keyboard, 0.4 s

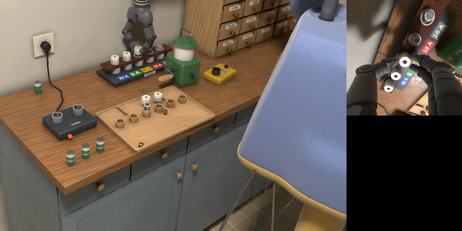R -67 852 1710, -1 100 0, 91 0 -41, 30, tips 0 -27 176, 15 25 178, -15 25 178. Camera 1817, 5 57 82, 100 -9 0

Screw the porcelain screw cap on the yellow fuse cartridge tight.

> s1 q39
